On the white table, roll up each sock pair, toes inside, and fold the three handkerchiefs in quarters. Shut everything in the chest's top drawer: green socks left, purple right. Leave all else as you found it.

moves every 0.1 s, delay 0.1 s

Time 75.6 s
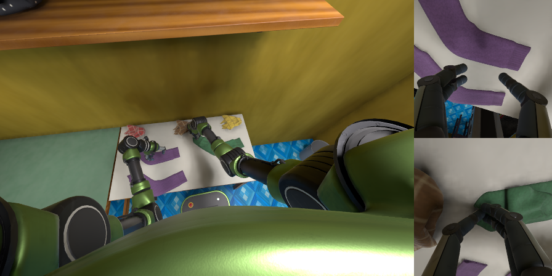C562 R480728374509599493582489444000t500495647i512505648m488505648e531641298 L422705328501600500589500546056t500537645i512464646m488464646e444651242 E489563

Rm500478488
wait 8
R502497498503501504500
R504494497506501508500
R505491496509501512500
R505489496510500513500
R505488496510500514500
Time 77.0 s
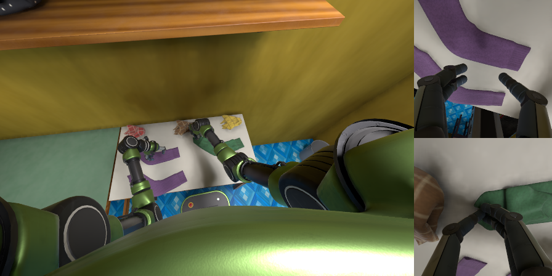C562 R481726373499600501582502443000t500495646i512505648m488505648e537645290 L422705328501600500589500545056t500537645i512464646m488464646e444651242 E489563

R505488496510501513500
R504491497507501510500
hold
hold
hold
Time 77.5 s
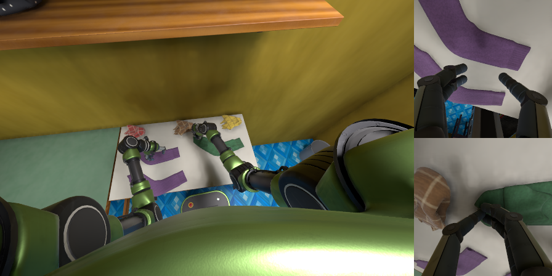C562 R482723373486599510581517443000t500495646i512505648m488505648e542648283 L422705328501600500589500546056t500537645i512464646m488464646e443651242 E489563

hold
R501497498501500502500
R503494497503500504500
R506490495505500507500
R509487494507499510500
R512486491509499512500
